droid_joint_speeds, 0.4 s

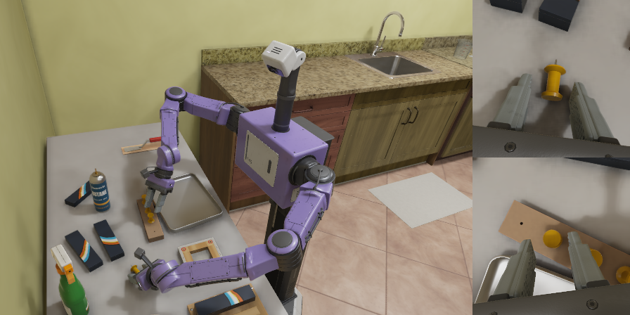R joints 104 52 69 120 -92 -65 -115, 516 -125 86, 44 23 -87, 46 -89 0, 39. L joints 80 34 80 65 125 49 -83, 651 83 18, 21 -74 -64, -96 -27 0, 45. Torso joints 821. Base. Camera 832 817 987, -49 -67 -56, -84 54 8

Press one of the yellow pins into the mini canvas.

[0.00, 0.00, 0.00, 0.00, 0.00, 0.00, 0.00, 0.58, 0.00, 0.01, 0.00, 0.02, 0.00, -0.03, 0.03, 1.00, 0.000, 0.000, 0.000, 0.000]
